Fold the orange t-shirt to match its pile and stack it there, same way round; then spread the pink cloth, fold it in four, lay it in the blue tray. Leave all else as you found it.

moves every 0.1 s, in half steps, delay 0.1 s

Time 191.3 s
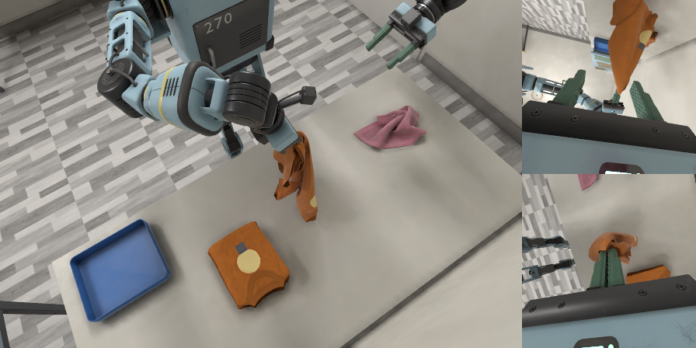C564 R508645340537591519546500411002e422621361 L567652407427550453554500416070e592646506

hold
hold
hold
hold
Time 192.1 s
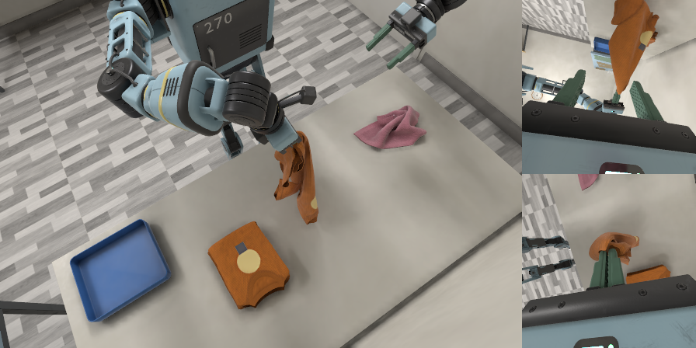C564 R508645340537591519546500411002e422621361 L567652407427550453554500416070e592646506

hold
hold
hold
hold
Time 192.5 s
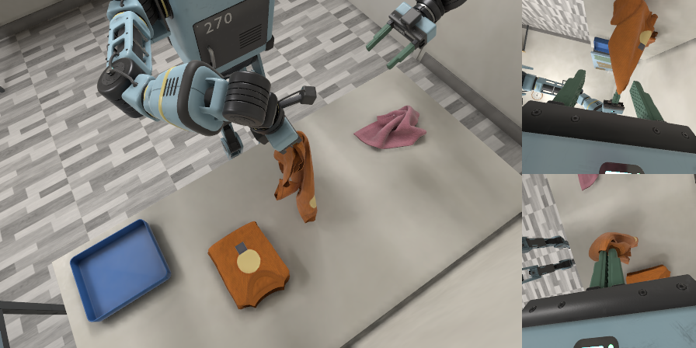C564 R508645340537591519546500411002e422621361 L567652407427550453554500416070e592646506

hold
hold
hold
hold
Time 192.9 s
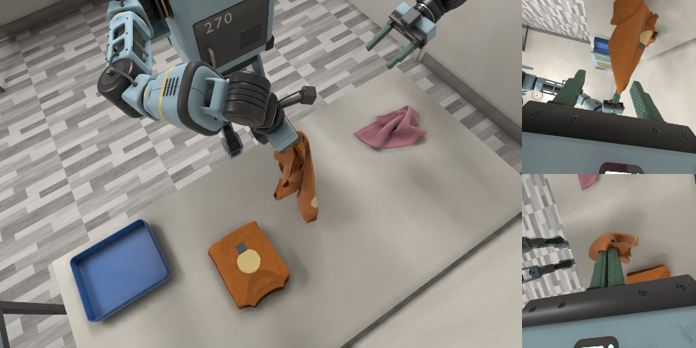C564 R508645340537591519546500411002e422621361 L567652407427550453554500416070e592646506

hold
hold
hold
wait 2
R499486509499492502500 L495520497498500503500
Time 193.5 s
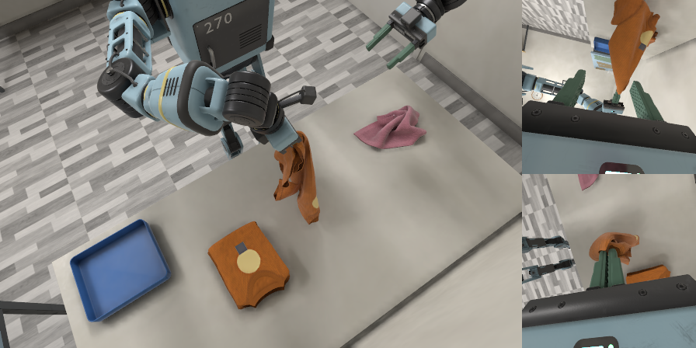C564 R508645340537591519546500411002e422621361 L567652407427550453554500416070e593646506

R498472518495484504500 L491542492495500508500
R498466522492480505500 L489550491493500512500
R496466521494478506500 L491546492493500512500
R496466521494478506500 L489546491494500510500
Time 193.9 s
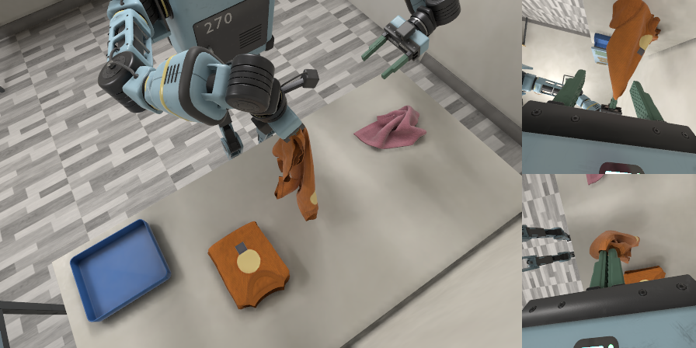C564 R508639344532593520557498418002e424618362 L565660406424543452554500416070e592651506

R497466519495480504500 L489548491494500510500
R497468519495480504500 L491546492494500510500
R497468519494480506500 L492546490494498510500
R496468521494480506500 L489546491494500510500
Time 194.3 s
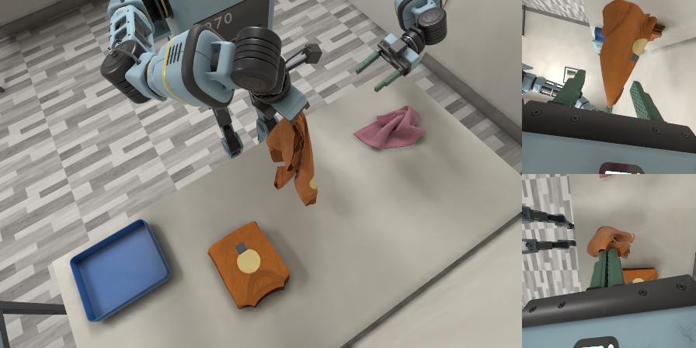C564 R507632348525594521569498427002e428612364 L563671404421534450553500416070e590658506

R496468521494480506500 L491548492494500510500
R497468519494480506500 L489548491494500510500
R497468519495480504500e512462515 L489546491494500510500
R497468519495480504500e505456518 L489546491494500510500
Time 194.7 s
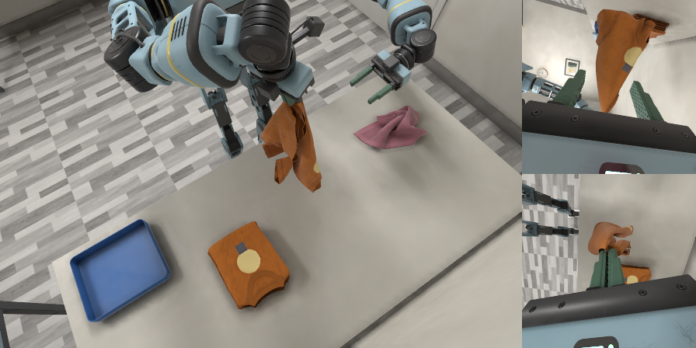C564 R506625353518596520579498439002e432607367 L560681402418525448553500415070e587665505

R494466520494480506500e510458521 L491546492494498510500
R496466521494480506500e512462522 L491546492494500510500
R497468519495480504500e512462522 L491546492494500510500
R498472518494480506500e514464523 L489548491494500510500
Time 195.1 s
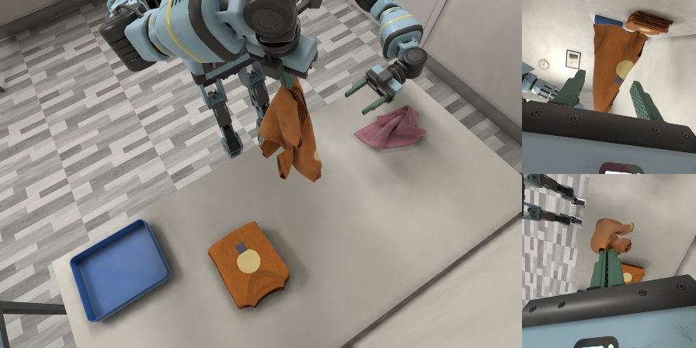C564 R506618358512598518587499452002e434598371 L558691400417516447553500415070e583673502

R497468517495482504500e511466524 L491542492492500509500
R498482511498488503500e508480517 L493528496
Re505492508
R500502500
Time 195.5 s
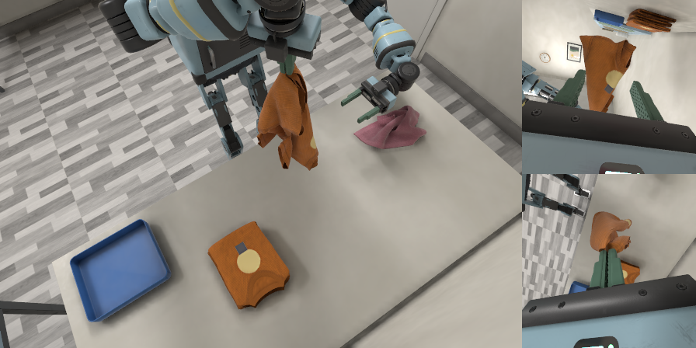C564 R505612360507598516592500461002e436591376 L557698398416509447554499416070e579679499

hold
hold
hold
hold
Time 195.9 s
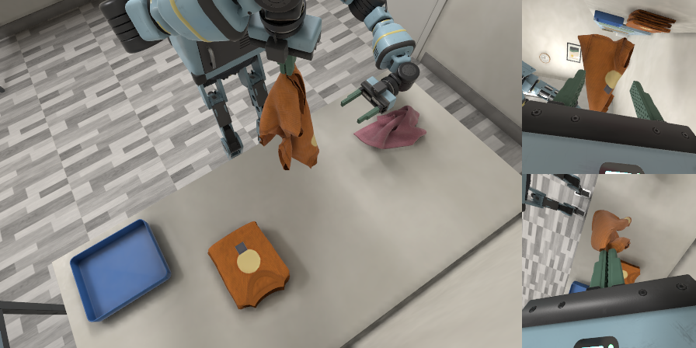C564 R505613360507598516592500461002e436591376 L557699398416509447554499416070e578679499

hold
hold
hold
hold
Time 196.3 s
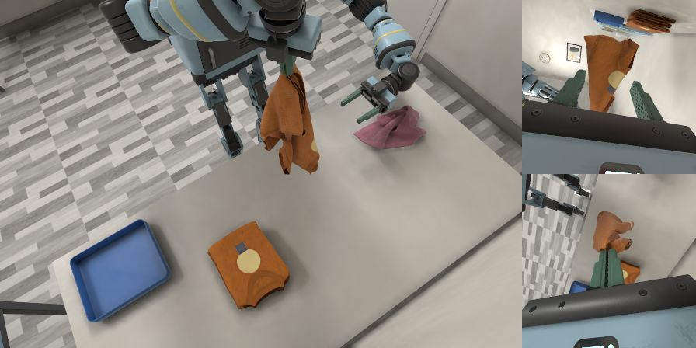C564 R505613360507598516592500461002e436591376 L557699398416509447554499416070e579679499

hold
hold
hold
hold
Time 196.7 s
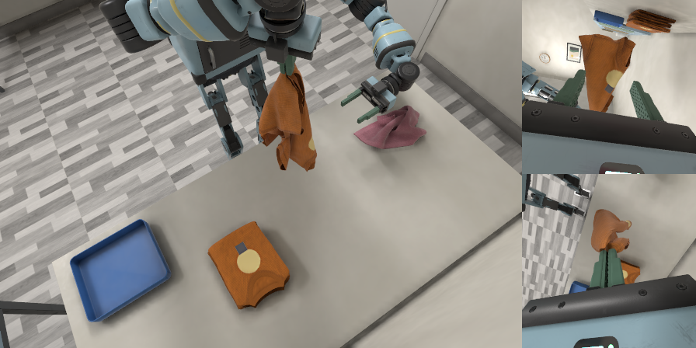C564 R505613360507598516592500461002e436591376 L557699398416509447554499416070e579679499

hold
hold
hold
hold
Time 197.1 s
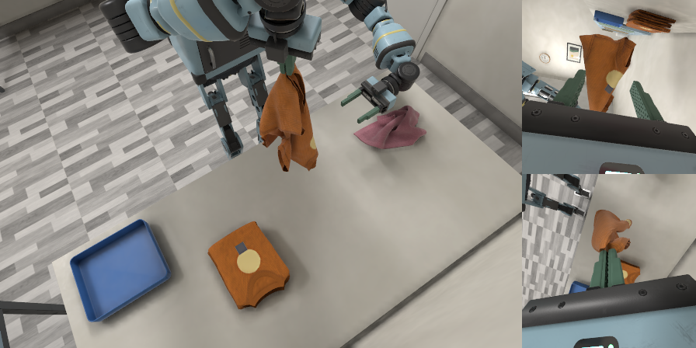C564 R505613360507598516592500461002e436591376 L557699398416509447554499416070e579679499

hold
hold
hold
hold
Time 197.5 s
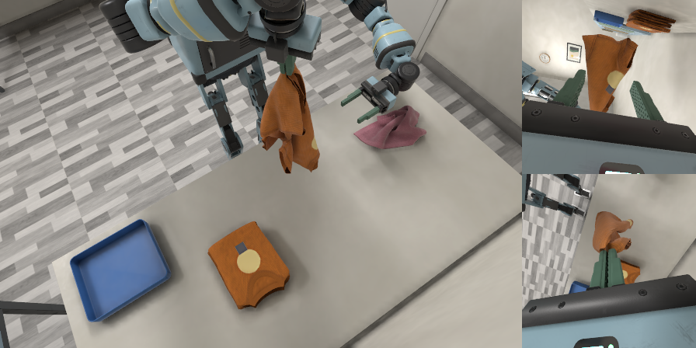C564 R505613360507598516592500461002e436591376 L557699398416509447554499416070e579679499

hold
hold
hold
hold
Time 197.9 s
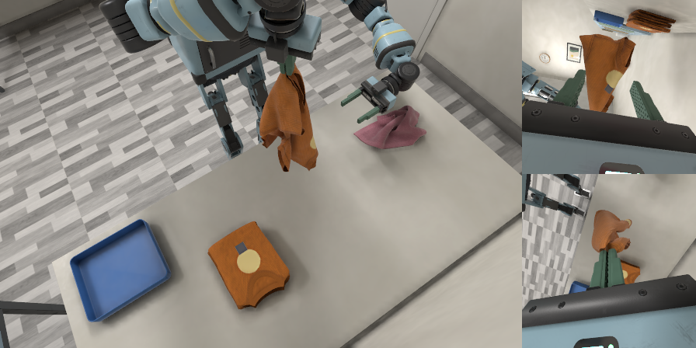C564 R505613360507598516592500461002e436591376 L557699398416509447554499416070e579679499

hold
hold
hold
hold
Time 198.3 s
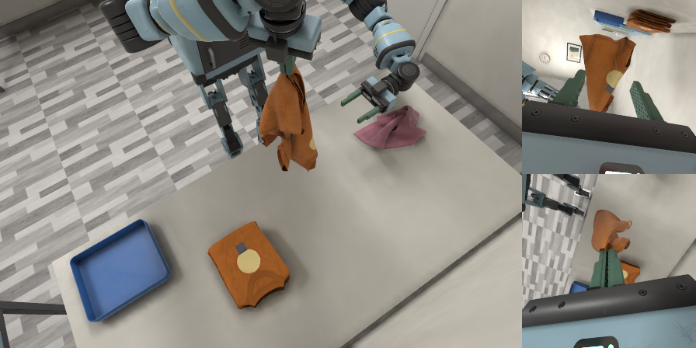C564 R505613360507598516592500461002e436591376 L557699398416509447554499416070e579679499

hold
hold
hold
hold
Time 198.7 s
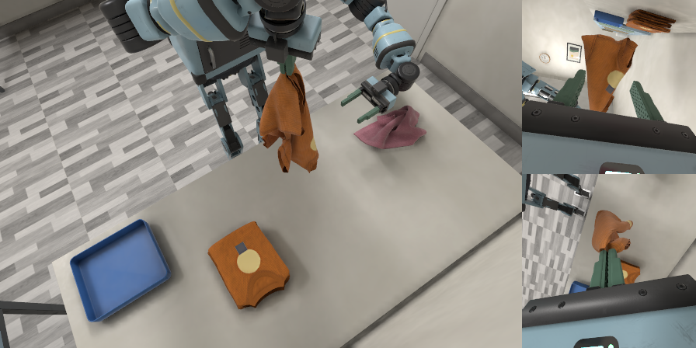C564 R505613360507598516592500461002e436591376 L557699398416509447554499416070e579679499

hold
R505522508 L506500502509490494480
R512544515 L511498502516482486500
R513552517 L512498503517480485500e525466539
R513550517 L512500503517480485500
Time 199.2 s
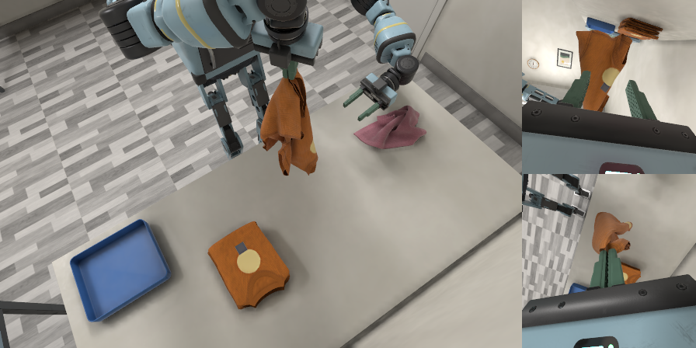C564 R507619362506598516592500461002e435593374 L558698399422519441561502421050e581676504

R513550517 L514500504518480483500
R513550517 L514498504518482483500
R513548517 L514498504518480483500
R514550516 L514498504517480485500
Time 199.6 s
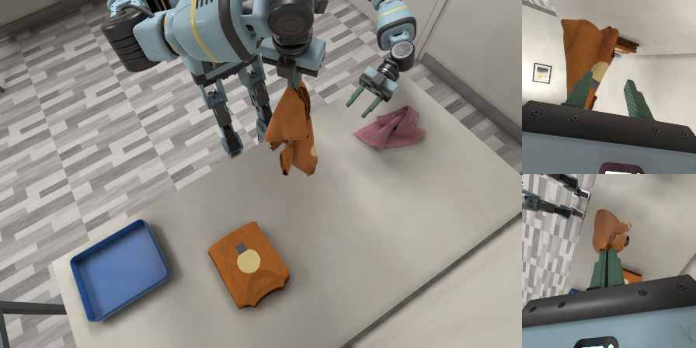C564 R510630366507598516592500461002e434598371 L561698399435537434572504431050e585668511

R514550516 L514498504517480485500
R512550515 L514500504518480483500
R510548514 L511500505518480483500
R510548511 L510500504519482486500
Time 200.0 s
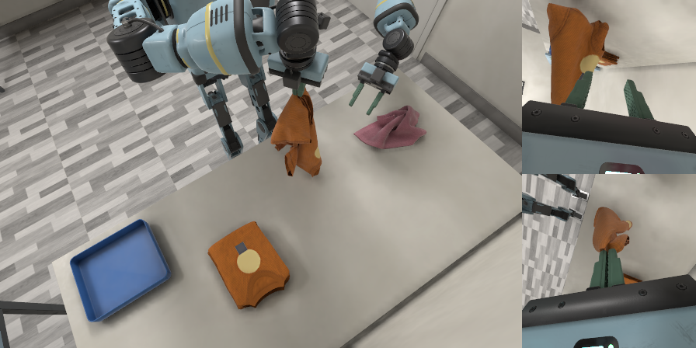C564 R513641369507598516592500461002e434603369 L564698400452553431583502444050e589659514

R506546502501500498500 L506500502520482487500
R503544492504502498500 L504504500519480488500
R497542482509502496500 L498506496520480491500
R493538474510502495500e484524488 L490508494519482493500
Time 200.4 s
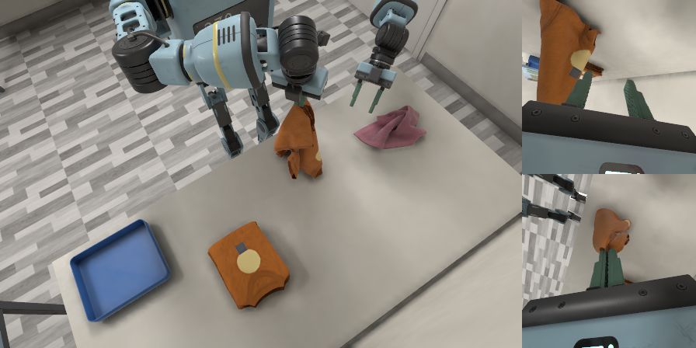C564 R514652369508598518592500461002e434609367 L566699400468567433590501457050e591653514

R493526477508502495500 L478502486513490494500e491534473
R494512487504500498500 L475498484507498497500e476578478
R496510491503500499500 L493504496506496499500e463598491
R498506492 L515506507506490499500e458594502
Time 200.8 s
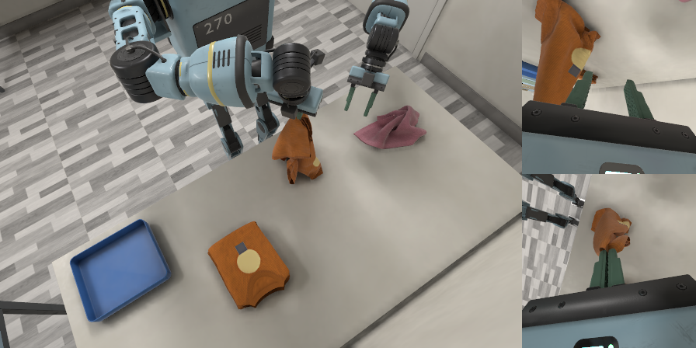C564 R512657365510597523592500460002e432613365 L562699398474574438593501463050e589660508

R498508492503500499500 L514508509506490499500e464568501
R496510491504500498500 L503506502506492499500e474546493
R496506488 L499498497504494498500e478532486
R494512487503500499500 L495504497506494499500e471542479
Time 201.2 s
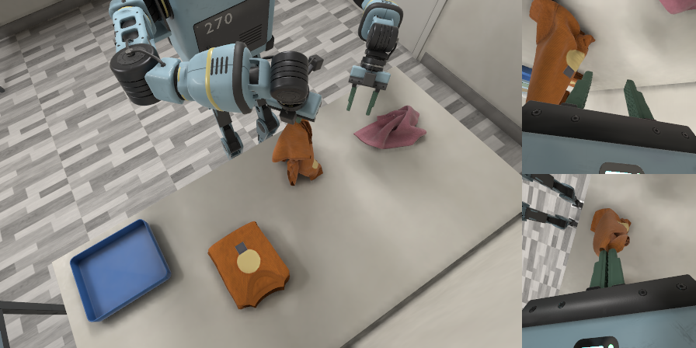C564 R512658363512596525592499460002e431615364 L564700399479577439595501469050e581676508

R493520477507502497500 L493506493509488496500e440574457
R490530467510502495500 L489510491515484495500e415590436
R485532460510502495500 L488512490519480496500e410576426
R486532458510502495500 L486510491520480494500e416554428
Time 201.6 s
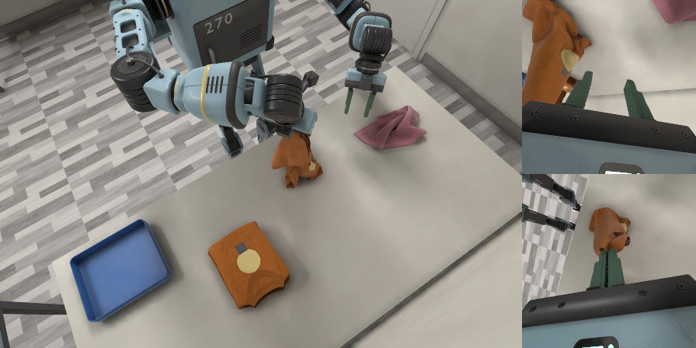C564 R510664357514594530591499459002e429619363 L562702398486582444598502479050e569690499

R487532461510502495500 L486512491520480494500e421540431
R489532462510502495500 L485512490520480494500e427528432
R488530459510502495500 L480514487519480496500e429518433
R486524455510502495500 L476514482520480498500e429510436
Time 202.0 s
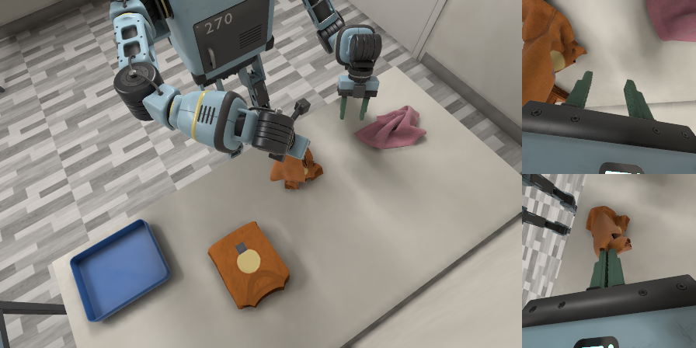C564 R507671348518591537590499457002e428625362 L559705396497590456600501494050e552700484

R487522454510502495500 L472518480521480501500e428504438
R488522455510502495500 L468520480519482503500e426500441
R488524455509502496500 L466522479519482503500e427496444
R488520455509502496500 L471518479518482502500e436490452
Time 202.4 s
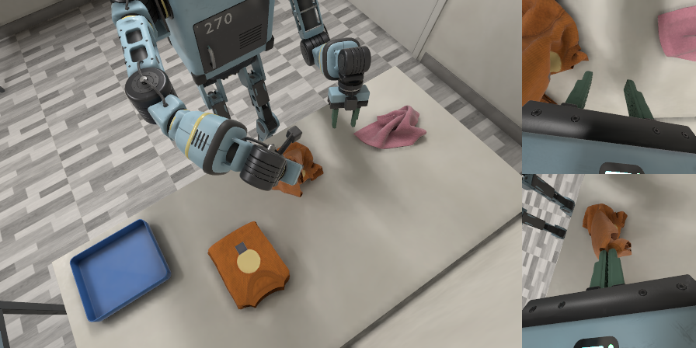C564 R503676338522587545590500456002e431630363 L552709392500596470600502509050e535701471

R490518463508500495500 L482512487510488499500e462492471
R492512476505500496500 L494504494e485498490
Re546504524
R499500497 L500500500500500500500
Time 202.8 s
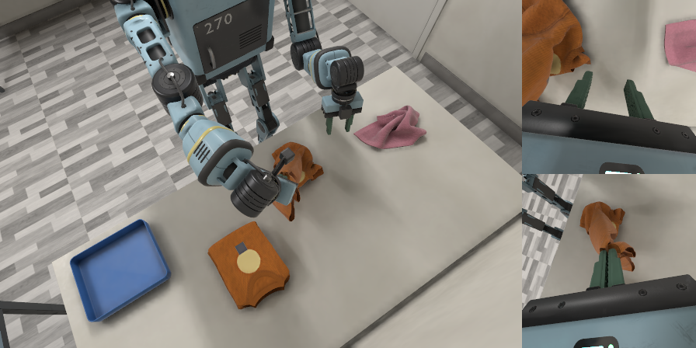C564 R501679331525583549589499455002e444633368 L549712390502597477599502517050e526700464

hold
hold
hold
hold
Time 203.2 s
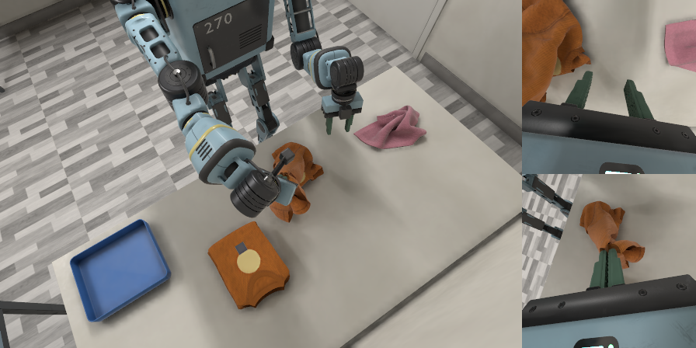C564 R501679331525584549589500455002e447633370 L549712389502597477599502517050e526700464

hold
hold
hold
hold
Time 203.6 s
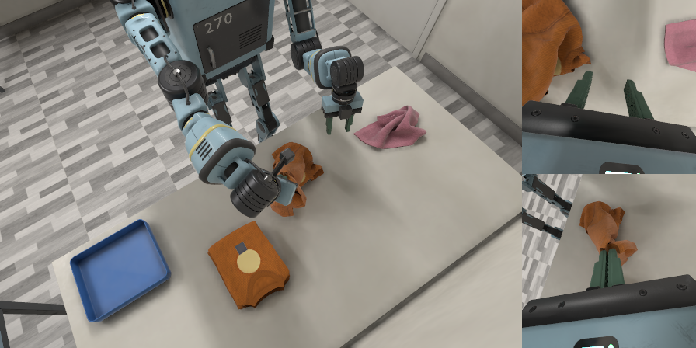C564 R501679331525584549589499455002e447633370 L549712390502597477599502517050e526700464

hold
hold
hold
hold
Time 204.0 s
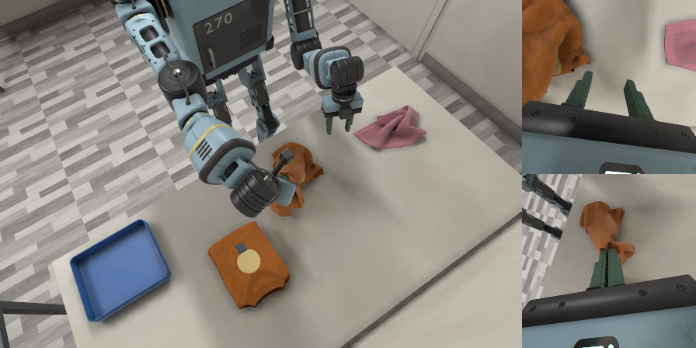C564 R501679331525584549589499455002e447633370 L549712390502597477599502517050e526700464

hold
hold
hold
hold
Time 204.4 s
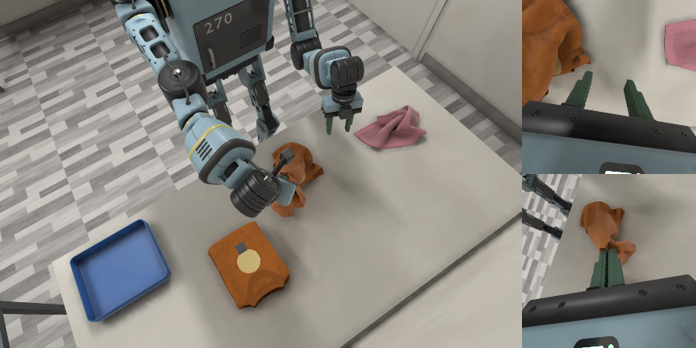C564 R501679331525584549589499455002e447633370 L549712390502597477599502517050e526700464

hold
hold
hold
hold
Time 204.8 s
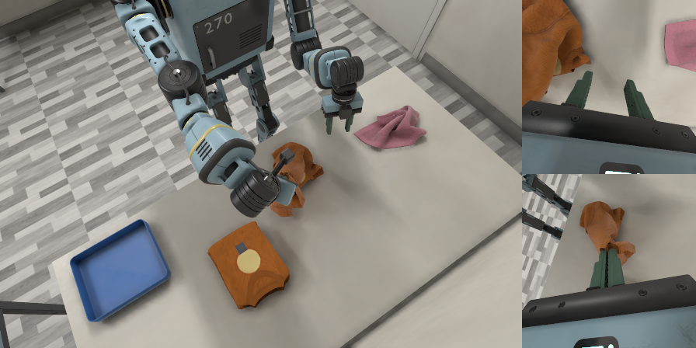C564 R501679331525584549589499455002e447633370 L549712390502597477599502517050e526700464

hold
L496504502503516499500e519500507
Re497500498 L491506504503532499500
L492508505501536498500e530500512
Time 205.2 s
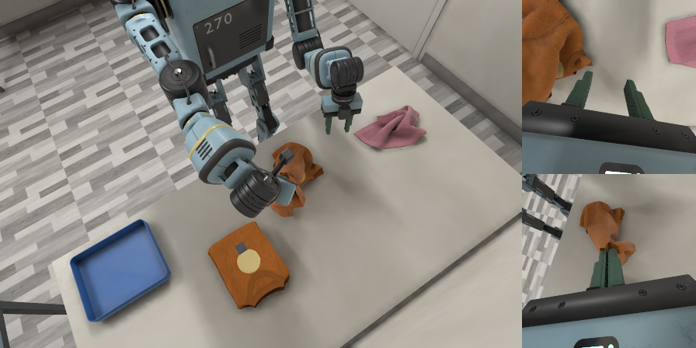C564 R501679331525584549589499455002e447633371 L548712390501598478600501508050e528700464

Re497500498 L491506504501536498500e529498511
L490506505503536499500e523496508
Re497500498 L490506505503536499500e520496506
L491506504502536497500
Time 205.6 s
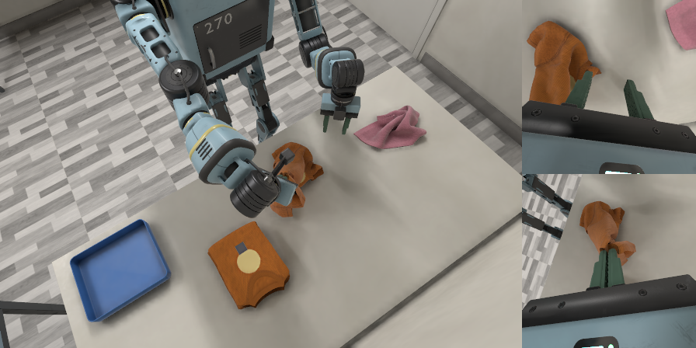C564 R501679331525584549589499455002e447633370 L546714391496598480598501481050e534699467

L491508504502536497500
L491508504503534499500
L492508505503534499500
L491508506503536499500
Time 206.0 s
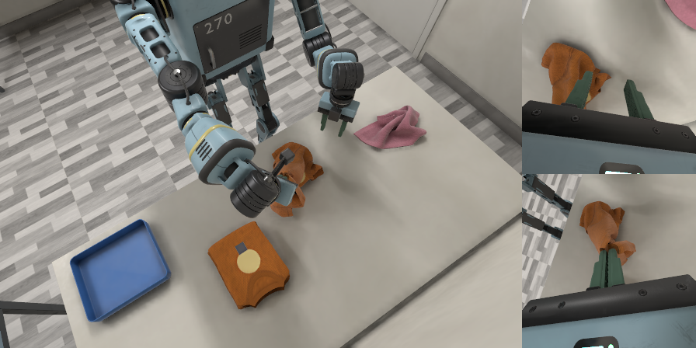C564 R501679331525584549589499455002e447633370 L544715392492598483589500455050e537699467

L491508506503536499500
L491508504502534497500e519492503
Re497500498 L491508504502534497500e521492504
L491508504503536499500e526490504
